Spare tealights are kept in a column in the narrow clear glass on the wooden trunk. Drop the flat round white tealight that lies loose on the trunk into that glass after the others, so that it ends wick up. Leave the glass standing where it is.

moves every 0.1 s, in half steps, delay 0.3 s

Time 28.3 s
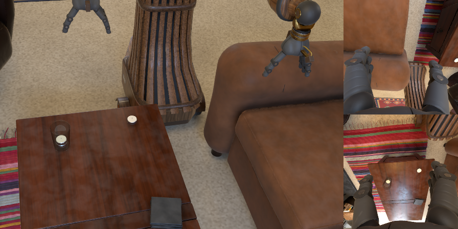C545 R448730580500600500596500527126t500425645i523574647m500574647r477574647e389631627 L623732547500600500404500473126t500576645i523426647m500426647r477426647e600686629

hold
Ri500503499r500503499
Ri500511495r500511495
Ri500520489r500520489
Ri500519489r500519489
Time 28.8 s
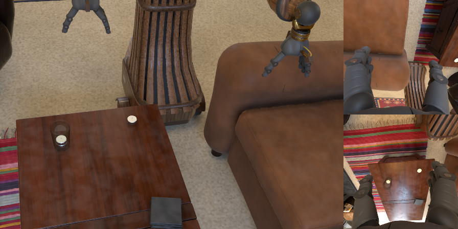C545 R448730580500600500596500527126t500425645i523574647m500574647r477574647e389631627 L623732547500600500404500473126t500576645i523426647m500426647r477426647e600686629

Ri500516489r500516489 L503498503
Ri500511491r500511491 L501498502
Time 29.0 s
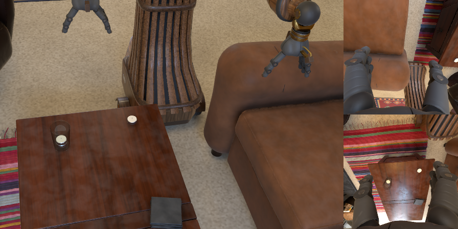C545 R448730580500600500596500527126t500425645i523580644m500574647r477580644e389631628 L623733547500600500404500473126t500576645i523426647m500426647r477426647e600686629

Ri500507494r500507494 L499500498
hold
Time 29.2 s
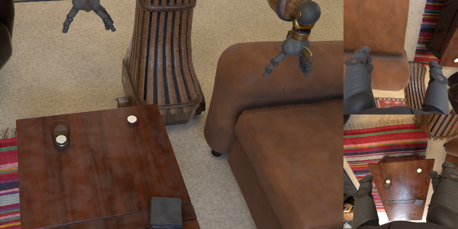C545 R448730580500600500596500527126t500425645i523593636m500574647r477593636e389631627 L623732547500600500404500473126t500576645i523426647m500426647r477426647e600686629

Rt500501500m500499500
R503506497t500509500m500491500
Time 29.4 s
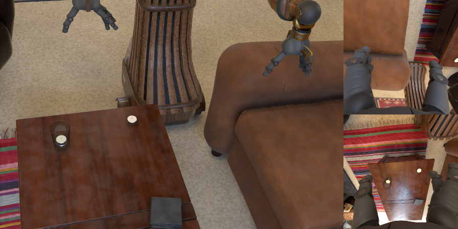C545 R448730580500600500596500527126t500424645i523600631m500574647r477600631e389632628 L624732547500600500404500473126t500576645i523426647m500426647r477426647e601686629

R511518491497500500500t500512500m500488500
R518524488494500499500t500511500m500489500
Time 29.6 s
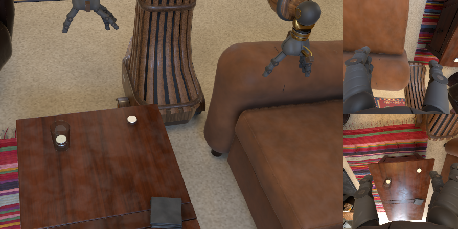C545 R448730580500600500596500527126t500424645i523602629m500574647r477602629e389631627 L624732547500600500404500473126t500576645i523426647m500426647r477426647e600685629

R524530485494502499500t500509499m500490499
R530538483494502499500t500507499m500489499
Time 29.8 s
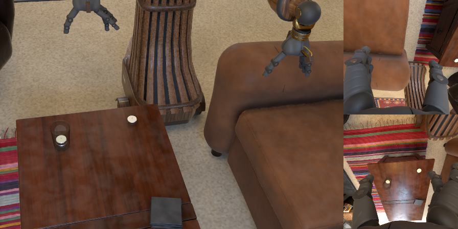C545 R448731579500600500596500527126t500427645i523602629m500570647r477602629e390634630 L624732547500600500404500473126t500576645i523426647m500426647r477426647e600685629

R533544481494502499500t500506500m500489500
R539550475493502498500t500507500m500488500
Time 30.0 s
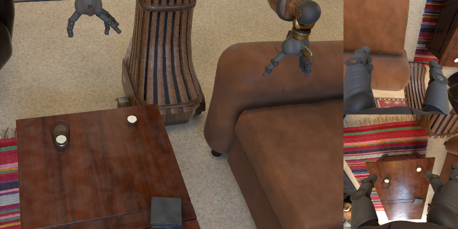C545 R451734578501600498596500527106t500436645i523602629m500561647r477602629e394646637 L623732547500600500404500473126t500576645i523426647m500426647r477426647e600685629

R546558470490502498500t500507500m500488500
R550564469489502499500t500508500m500495500
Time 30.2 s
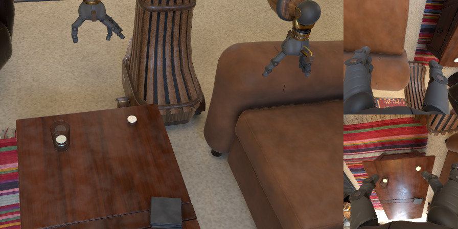C545 R455739575501600496597500526095t500441645i523602629m500553646r477602629e402659644 L624732547500600500404500473126t500576645i523426647m500426647r477426647e600685629

R554568468489502499500t500509500m500496500
R556570467489502499500t500509500 L500500500
